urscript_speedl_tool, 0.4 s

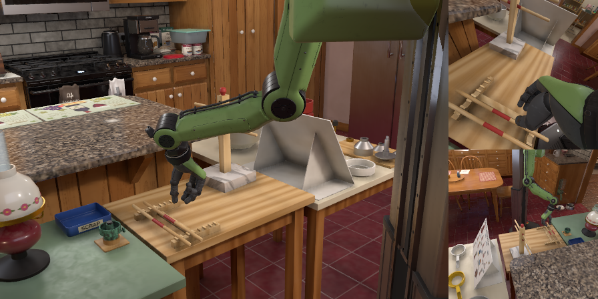R -131 504 1100, -31 95 -1, 74 25 62, 18, tips 15 30 125, 24 63 126, 7 63 125, -10 40 66. Base. Camera 602, -1 32 95, 100 3 0

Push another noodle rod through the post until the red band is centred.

speedl(in_tool([-0.023, 0.003, 0.073, 0.10, 0.01, 0.02]), a=5)
rq_move(206)
set_thumb([0.000, 0.000, 0.000])
set_index([0.000, 0.000, 0.000])
set_middle([0.000, 0.000, 0.000])
set_ring([0.000, 0.000, 0.000])
set_base([0.000, 0.000, 0.000])
